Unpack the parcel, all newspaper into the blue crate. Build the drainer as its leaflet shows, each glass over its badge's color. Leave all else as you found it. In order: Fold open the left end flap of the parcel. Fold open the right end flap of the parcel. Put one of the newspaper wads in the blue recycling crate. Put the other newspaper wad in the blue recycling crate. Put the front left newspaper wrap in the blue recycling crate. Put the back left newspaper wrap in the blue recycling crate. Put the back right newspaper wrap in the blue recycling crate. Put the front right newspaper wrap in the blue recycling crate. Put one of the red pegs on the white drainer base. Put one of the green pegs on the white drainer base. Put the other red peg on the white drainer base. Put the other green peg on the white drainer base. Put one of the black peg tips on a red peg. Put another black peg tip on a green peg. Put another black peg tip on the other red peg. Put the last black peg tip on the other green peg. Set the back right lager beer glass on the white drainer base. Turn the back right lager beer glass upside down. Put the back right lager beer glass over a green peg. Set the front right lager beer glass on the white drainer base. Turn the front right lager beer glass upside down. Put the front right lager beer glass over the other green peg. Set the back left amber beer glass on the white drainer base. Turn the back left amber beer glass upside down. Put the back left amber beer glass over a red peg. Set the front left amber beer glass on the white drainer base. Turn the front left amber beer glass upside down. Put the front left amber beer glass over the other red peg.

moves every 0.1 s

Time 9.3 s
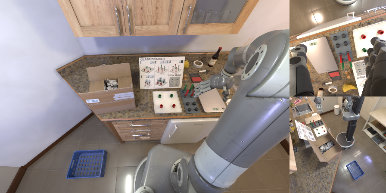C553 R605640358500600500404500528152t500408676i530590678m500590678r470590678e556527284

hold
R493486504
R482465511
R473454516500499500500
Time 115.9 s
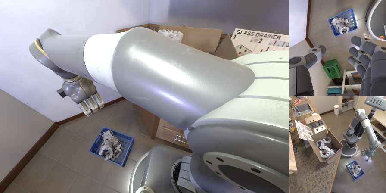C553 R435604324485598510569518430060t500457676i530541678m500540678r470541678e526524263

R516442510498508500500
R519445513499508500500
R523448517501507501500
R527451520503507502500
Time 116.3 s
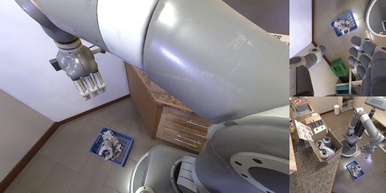C553 R444581330484598512560519422060t500457676i530541678m500540678r470541678e531523261

R530454523505508502500
R533457525505508502500
R536460528505508503500
R539462532506508503500
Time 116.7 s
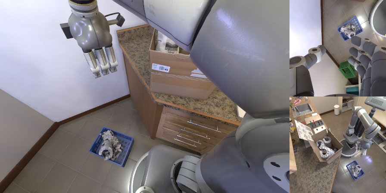C553 R459562342482596522549528417060t500457676i530541678m500540678r470541678e538522260

R541463533506507503500
R541466533506507503500
R541468533506508503500
R542470532506508502500
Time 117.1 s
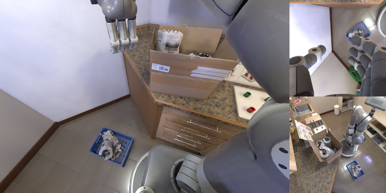C553 R477547357480593532538537415060t500457676i530541678m500540678r470541678e541522259

R543472532506508502500
R544476532504508502500
R545481532499509500500
R545487532494510497500
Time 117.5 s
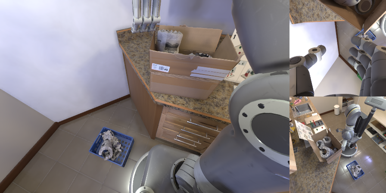C553 R497537372484592536526539412060t500457676i530541678m500540678r470541678e539522265

R546494532492510496500
R547499530492510496500e480514547
R548504528492509496500e486519552
R539508524492506496500e495520550
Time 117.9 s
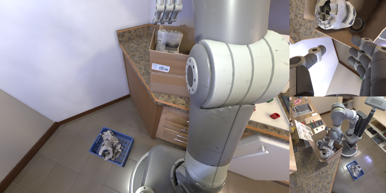C553 R518537384493596526515526405060t500457676i530541678m500540678r470541678e531528285

R523508516495503497500
R510504506498501499500
R504501501499500499500
R504503503498500499500
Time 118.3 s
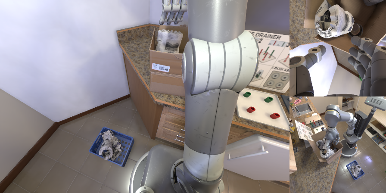C553 R523538387496597522514522404060t500457676i530541678m500540678r470541678e532532295

R504504504
R505502503499500499500
R506501502498500499500
R505503503
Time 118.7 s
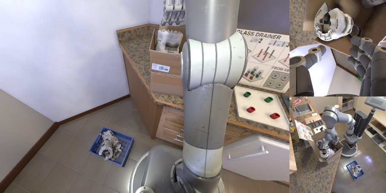C553 R525540389497598519514519403060t500457676i530541678m500540678r470541678e532534299

R505504504498500500500
R504502501
R505503503499500499500
R505502503498500499500
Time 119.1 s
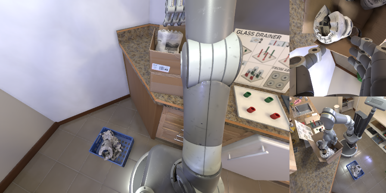C553 R527541390497598517515517403060t500457676i530541678m500540678r470541678e533536302

R505502503
R504506504498500499500e507504508
R503506502497500499500e511505509
R504504503e512505510
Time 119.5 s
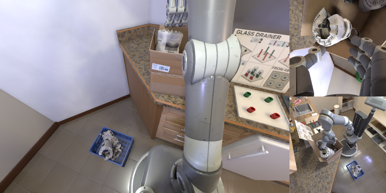C553 R529543391499599514515514402060t500457676i530541678m500540678r470541678e536539307

R506502503e512504508
R506499501e510503505
R503498500
hold
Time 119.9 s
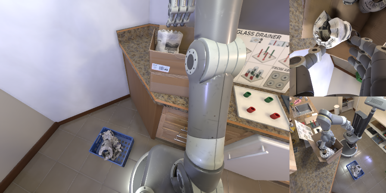C553 R531543392498599514514514402060t500457676i530541678m500540678r470541678e540540309

hold
hold
R506507502
R511515505
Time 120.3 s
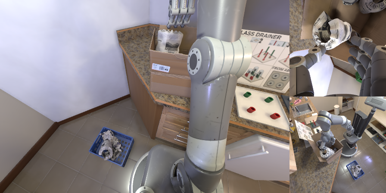C553 R532545392499599513515513402060t500457676i530541678m500540678r470541678e541539307

R513518506
R512521506
R511523506
R507522505
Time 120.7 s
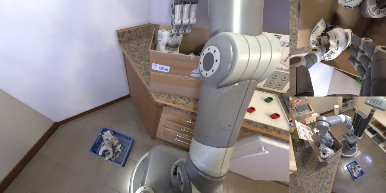C553 R537555395498599513515513402060t500457676i530541678m500540678r470541678e545534300

R503522504
R500522503
R501522502
R501521503
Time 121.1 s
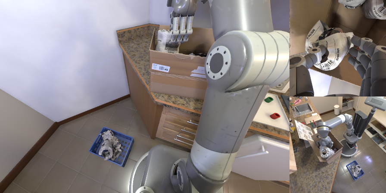C553 R538565397499599513515513402060t500457676i530541678m500540678r470541678e546531296

R500518503
hold
R500502500
hold
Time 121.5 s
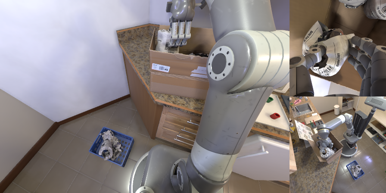C553 R537569397498599514515514402060t500457676i530541678m500540678r470541678e546531294

Rt500505500i500495500m500496500r500495500
hold
R500500499m500496500r500495500
Rt500505500i500495500m500496500r500495500
